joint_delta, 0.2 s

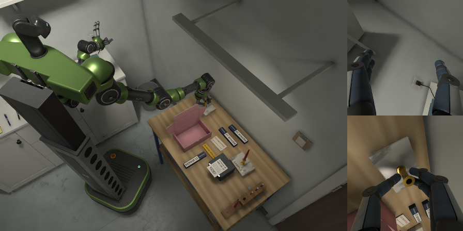R joints 34 39 47 6 -107 15, 584 -555 73, 20 -22 -95, 64 -71 30, 17, tips 0 -17 145, 12 17 146, -12 17 146. L joints -3 5 127 2 -76 30, 657 230 411, 97 26 2, 13 -41 -90, 126, tips 0 75 145, 12 -74 147, -12 -74 147. Torso joints 701. Base. Camera -420 -827 1467, 49 26 -83, 40 -91 -5

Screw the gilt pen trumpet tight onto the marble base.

R501504492355510119501t500500500i500500500m500500500 B500500500
